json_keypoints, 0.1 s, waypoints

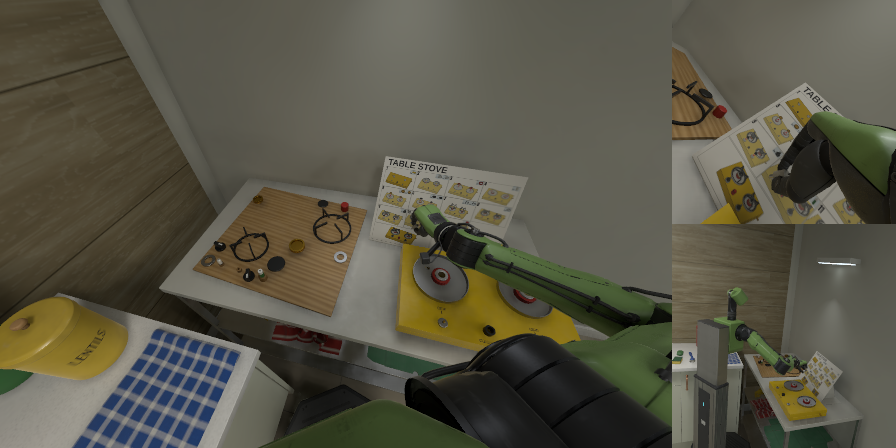R 486 -403 992, 43 -18 -89, 90 -4 44, 1, tips 16 36 124, 16 58 125, 7 45 63, -10 43 56. Base. Head -18 48. Camera 125 -25 1515, 64 -21 -74, -31 -95 0
{"arm": {"points": [434.0, -382.3, 1098.7, 476.2, -403.0, 987.7, 494.9, -403.8, 997.0], "thumb": [15.7, 35.7, 123.9], "index": [15.9, 58.1, 125.1], "middle": [6.7, 44.9, 62.8], "ring": [-10.3, 42.7, 55.8]}, "base": [0.0, 0.0, 0.000], "head": [-0.315, 0.838]}

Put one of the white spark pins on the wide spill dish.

{"arm": {"points": [423.4, -371.8, 1103.6, 448.4, -412.3, 992.9, 466.3, -416.9, 1000.5], "thumb": [16.7, 45.7, 121.0], "index": [17.9, 49.1, 122.1], "middle": [6.6, 45.2, 63.4], "ring": [-10.3, 43.3, 56.1]}, "base": [-0.1, 0.0, 0.001], "head": [-0.311, 0.838]}
